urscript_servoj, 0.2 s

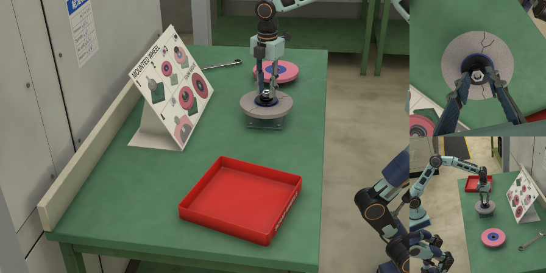R joints 4 37 -26 82 17 65 110, 555 -200 125, 0 0 -100, -61 79 0, 37. Torso joints 297. Base. Camera 981 1288 935, -12 -83 -54, -98 17 -5
servoj([0.0694, 0.6412, -0.4507, 1.4282, 0.2957, 1.1366, 1.9172])
rq_move(188)
set_torso([0.297])
set_base([0.000, 0.000, 0.0000])

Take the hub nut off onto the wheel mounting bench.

servoj([0.0051, 0.6618, -0.5527, 1.4294, 0.3644, 1.1489, 2.3253])
rq_move(255)
